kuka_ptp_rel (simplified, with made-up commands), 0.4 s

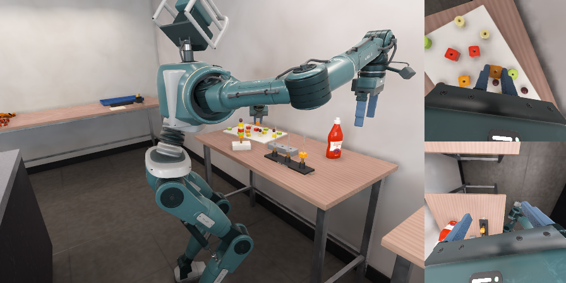R joints 108 65 -91 86 97 -106 83, 468 -409 306, 0 0 -100, -87 -50 0, 110. L joints 95 51 -123 85 -115 70 113, 532 440 71, 18 47 -87, 94 -35 0, 25. Torso joints 312. Base. Camera -161 -979 518, 24 91 -34, 96 -28 -6

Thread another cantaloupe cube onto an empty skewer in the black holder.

R: PTP_REL {A1 0.13, A2 -0.03, A3 0.06, A4 -0.07, A5 0.04, A6 -0.16, A7 -0.02}
L: PTP_REL {A1 4.42, A2 -1.91, A3 1.86, A4 14.64, A5 -1.54, A6 7.19, A7 5.12}
L: GRIP(23.3)
SET_torso({t1 -1.2})
